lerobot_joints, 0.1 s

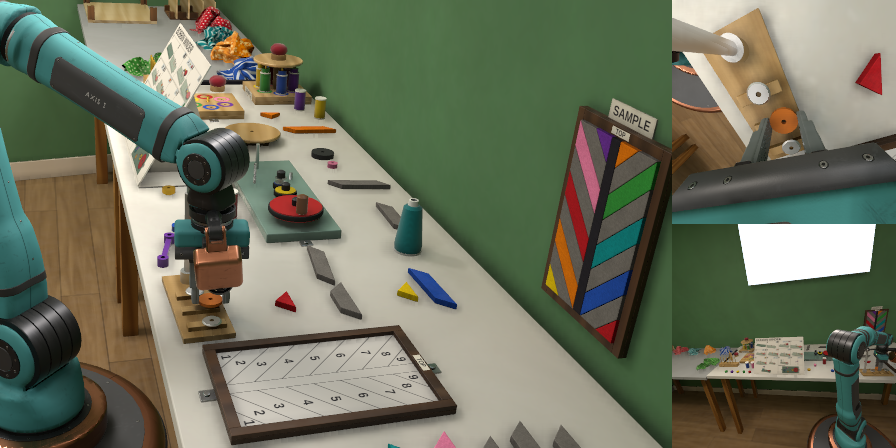R joints 63 -19 128 0 71 54, 238 -340 37, 0 0 -100, 89 -45 0, 36. Base. Camera -343 -1340 690, 58 71 -41, 79 -60 8
{"j1.pos": 62.5, "j2.pos": -19.2, "j3.pos": 128.1, "j4.pos": 0.2, "j5.pos": 70.8, "j6.pos": 54.2, "grip.pos": 33, "forward.pos": 0.0, "left.pos": 0.0, "turn_left.pos": 0.0}

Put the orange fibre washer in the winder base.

{"j1.pos": 61.8, "j2.pos": -20.2, "j3.pos": 124.0, "j4.pos": 0.2, "j5.pos": 76.0, "j6.pos": 55.9, "grip.pos": 24, "forward.pos": -0.1, "left.pos": 0.0, "turn_left.pos": 0.0}
